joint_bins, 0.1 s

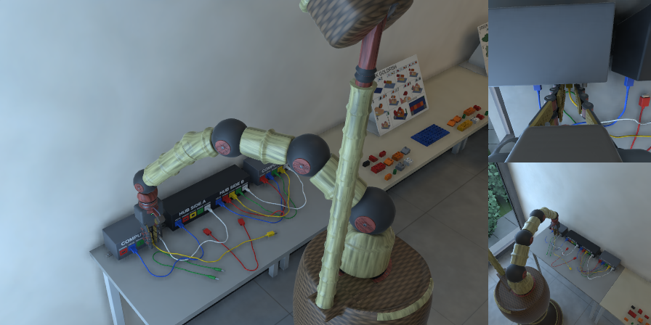R joints -30 57 26 53 0 43 25, 666 373 49, 0 0 -100, 10 -99 0, 20. Torso joints 344. Base. Camera -592 879 1423, 65 -46 -61, -57 -82 3

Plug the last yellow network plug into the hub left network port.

128 125 129 130 128 127 129 56 128 128 128 128
